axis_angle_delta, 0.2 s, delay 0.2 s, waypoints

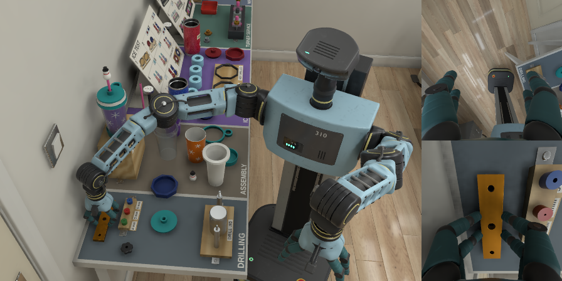R 542 -520 15, 0 0 -100, -41 91 0, 30, tips 19 -23 130, 19 22 131, -19 23 130, -19 -23 130. L 570 153 366, 0 0 -100, 0 -100 0, 112, tips 19 66 131, 19 -66 131, -19 -66 131, -19 66 131. Base. Camera 1066 170 1192, -62 -34 -71, -48 88 0

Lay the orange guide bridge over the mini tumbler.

right position: -1.1 4.0 6.0; rotation: 0.96 0.29 0.05 0.3; gripper: 1.5; thumb: 0.0 1.9 -0.7; index: 0.0 -3.0 -1.4; middle: 0.0 -3.0 -1.4; ring: 0.0 3.0 -1.4
left position: -0.1 0.0 0.0; rotation: -0.63 -0.78 0.01 0.1
base: 0.1 0.0 0.0
